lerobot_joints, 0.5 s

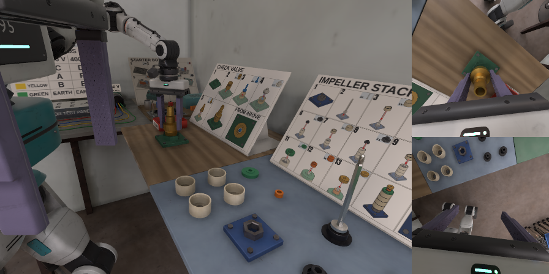R joints 106 56 -80 120 -69 105 -112, 358 -227 227, 0 0 -100, 0 -100 0, 128. L joints -42 113 29 119 98 -68 -67, 375 350 62, 0 0 -100, -95 33 0, 55. Torso joints 317. Base. Camera 471 -412 330, 4 92 -38, 100 -4 2
{"right_j1.pos": 106.4, "right_j2.pos": 55.8, "right_j3.pos": -79.8, "right_j4.pos": 120.0, "right_j5.pos": -69.5, "right_j6.pos": 105.3, "right_j7.pos": -112.1, "right_grip.pos": 100, "left_j1.pos": -42.1, "left_j2.pos": 113.4, "left_j3.pos": 29.2, "left_j4.pos": 119.3, "left_j5.pos": 98.1, "left_j6.pos": -68.4, "left_j7.pos": -67.4, "left_grip.pos": 43, "t1.pos": 316.8, "forward.pos": 0.0, "left.pos": 0.0, "turn_left.pos": 0.0}

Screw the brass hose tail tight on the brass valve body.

{"right_j1.pos": 106.4, "right_j2.pos": 55.9, "right_j3.pos": -79.8, "right_j4.pos": 120.0, "right_j5.pos": -69.5, "right_j6.pos": 105.3, "right_j7.pos": -112.1, "right_grip.pos": 100, "left_j1.pos": -44.2, "left_j2.pos": 112.6, "left_j3.pos": 31.9, "left_j4.pos": 119.3, "left_j5.pos": 97.1, "left_j6.pos": -69.9, "left_j7.pos": -129.7, "left_grip.pos": 32, "t1.pos": 317.0, "forward.pos": 0.0, "left.pos": 0.0, "turn_left.pos": 0.0}
